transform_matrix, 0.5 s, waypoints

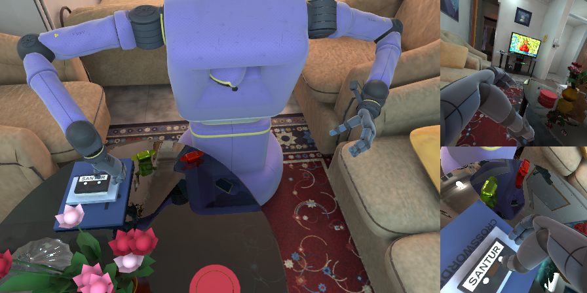R 452 -420 74, -1 -47 -88, 0 88 -47, 34, tips 16 16 105, 26 65 106, 7 65 106. L 487 277 201, 28 -81 -52, -96 -19 -23, 83, tips 17 11 104, 26 -92 107, 7 -92 107. Camera 1065 -105 814, -69 4 -72, 8 100 -2
right matrix: -1.000 -0.003 -0.012 0.452 0.003 0.882 -0.472 -0.420 0.012 -0.472 -0.882 0.074; gripper: 0.034; thumb: 0.016 0.016 0.105; index: 0.026 0.065 0.106; middle: 0.007 0.065 0.106
left matrix: -0.085 -0.956 0.281 0.487 -0.563 -0.187 -0.805 0.277 0.822 -0.227 -0.522 0.201; gripper: 0.083; thumb: 0.017 0.011 0.104; index: 0.026 -0.092 0.107; middle: 0.007 -0.092 0.107

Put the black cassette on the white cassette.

right matrix: -1.000 -0.002 -0.010 0.436 0.004 0.882 -0.472 -0.411 0.010 -0.472 -0.882 0.119; gripper: 0.049; thumb: 0.017 0.008 0.105; index: 0.026 0.073 0.106; middle: 0.007 0.073 0.106
